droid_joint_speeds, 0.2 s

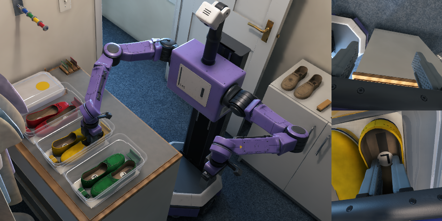R joints 97 28 74 70 -50 -96 69, 608 -165 853, 0 0 -100, -1 100 0, 21. L joints 156 79 36 115 -36 -119 -18, 418 379 980, 0 0 -100, 100 0 0, 94. Torso joints 673. Base. Camera 1214 729 2204, -54 -43 -72, -71 70 11

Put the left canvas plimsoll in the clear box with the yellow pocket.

[0.02, 0.03, 0.00, 0.06, -0.03, 0.04, 0.01, 0.83, 0.00, 0.00, 0.00, 0.00, 0.00, 0.00, 0.00, 0.00, 0.000, 0.000, 0.000, 0.00]
